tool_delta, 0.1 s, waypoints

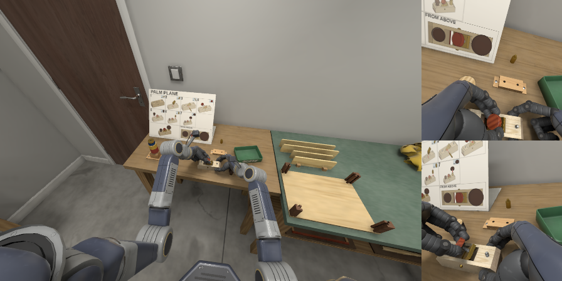R 35 605 448, -71 69 14, 18 -1 98, 32, tips 16 25 124, 23 72 125, 7 72 125, -10 43 56, -22 41 51. L -17 568 459, 70 71 -11, 20 -34 -92, 18, tips 16 -29 124, 24 -61 125, 7 -63 125, -10 -43 56, -22 -42 51. Base. Head 6 43. Camera 626, 0 68 73, 100 0 0

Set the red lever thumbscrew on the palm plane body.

R498500501500500500486t503532487i499482495m499486495r501499500l501500501 L499500502500499500486t501488497i499506498m500506498r500500500l501501501 B500500500 E500500
